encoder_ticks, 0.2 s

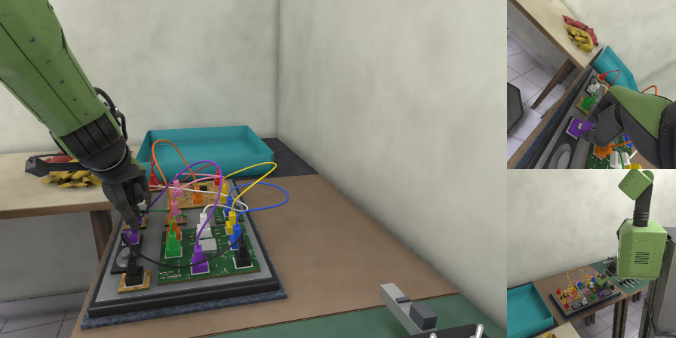R joints -61 58 119 -14 23, 207 -318 77, 13 -15 -98, 82 58 2, 6, tips 14 32 124, 15 62 125, 6 44 64, -10 43 57. Torso joints 820. Base. Camera -200 -754 359, 85 41 -32, 43 -90 -1
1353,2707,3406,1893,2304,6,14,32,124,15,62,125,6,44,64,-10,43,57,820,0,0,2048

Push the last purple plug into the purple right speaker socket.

1352,2704,3404,1894,2302,0,16,45,120,17,49,121,6,45,63,-10,43,56,820,0,0,2048
